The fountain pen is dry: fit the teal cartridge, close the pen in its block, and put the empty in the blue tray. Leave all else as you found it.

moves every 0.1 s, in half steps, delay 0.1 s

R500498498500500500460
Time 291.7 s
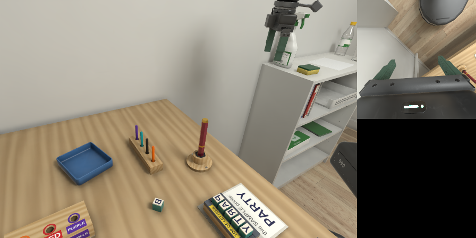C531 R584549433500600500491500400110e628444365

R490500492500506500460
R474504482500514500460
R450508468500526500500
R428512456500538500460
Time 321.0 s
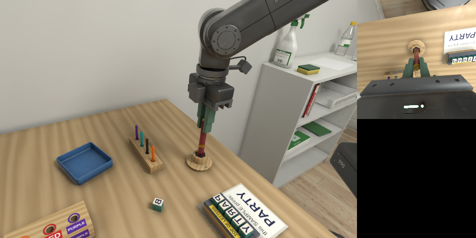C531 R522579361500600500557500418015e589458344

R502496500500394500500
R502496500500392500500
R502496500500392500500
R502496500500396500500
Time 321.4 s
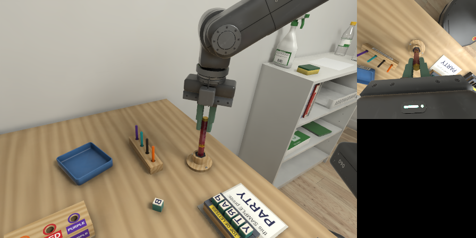C531 R522579361500600500598500482015e589458344

R502496500500430500500
R502498500500470500500
hold
hold
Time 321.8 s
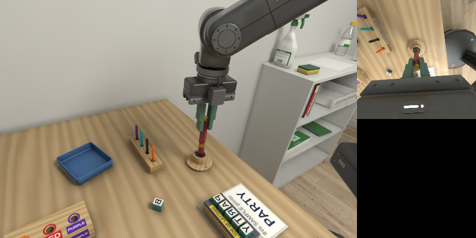C531 R522579361500600500594500533015e589458344

R502482500
R502464500500504500500
R504454500500518500500
R504452500500536500500
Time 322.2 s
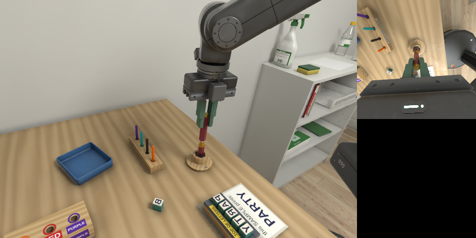C531 R522575361500600500595500532015e591457344

R502448500500554500500
R500444500500566500500
R500442502500570500500
R500446506500570500500
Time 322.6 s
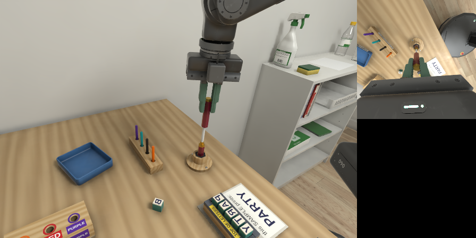C531 R522565361500600500600500496015e597453343

R496464522500570500500
R492484538500570500500
R488498548500570500500
R488506550500570500500
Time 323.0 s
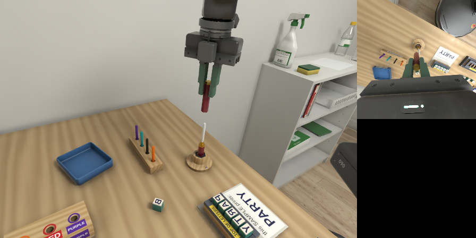C531 R521557366500600500585500447015e599452345

R490522542500570500500
R494538532500572500500
R496548526500572500500
R496552524502572500500
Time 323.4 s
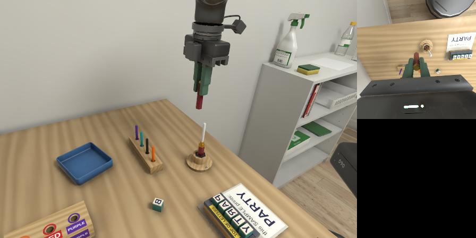C531 R519562375500600500547500412015e594455349

R494552522502570500500
R496552522500570502500
R496552522500572502500
R496552522500572500500
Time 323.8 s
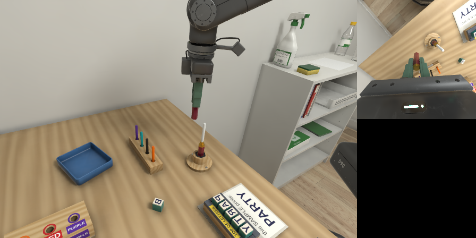C531 R517573380500600500496500400015e587460352

R494550520500566500500
R496548520500558500500
R498546514500542502500
R500546506500524502500
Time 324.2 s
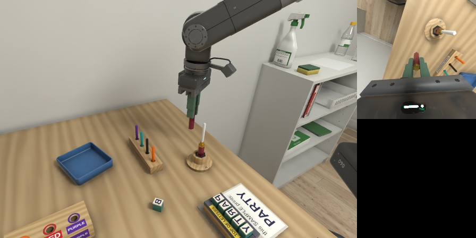C531 R516584384501600500450500414015e581465356

R502548500500510500500
R502546500
R502534500
R502520500
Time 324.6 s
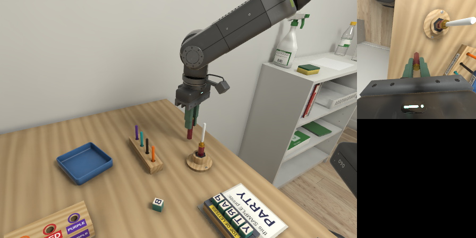C531 R516595385500600500440500420015e575470357

hold
hold
R502502498500500500515
hold
hold
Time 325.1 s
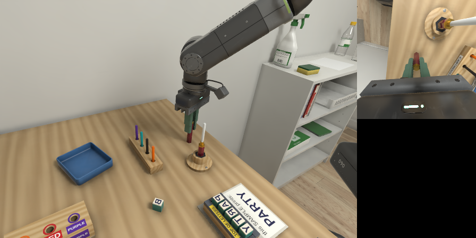C531 R516597385500600500440500420015e574472357

hold
R500500500
hold
R502494500
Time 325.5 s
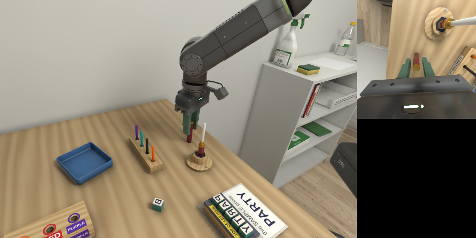C531 R516597385500600500440500420030e574472357

R502480498
R502460498
R502438498500502502500
R504426498500506502500
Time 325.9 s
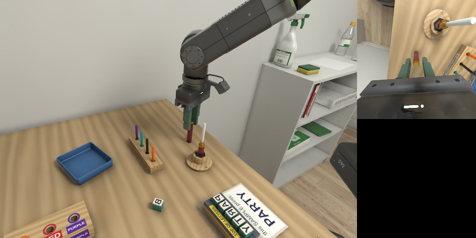C531 R516592385500600500440500420030e576470357

R510434490496520504500
R516452482490536508500
R520468476486552514500
R524476472482562516500
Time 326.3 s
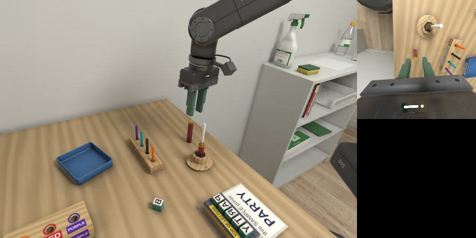C531 R518580383495600496426493433030e585462356

R526480470480566516500
R526480472480568516500
R526480472478566514500
R526478470474564512500
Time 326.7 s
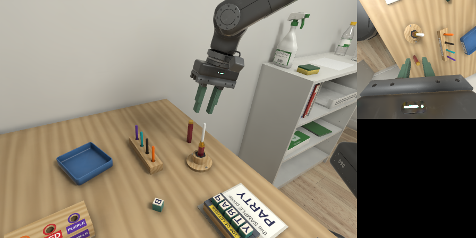C531 R523575377478597488405476478030e595455354

R526478470470564510500
R526478470468562510500
R526480470466562510500
R524480472464560508500
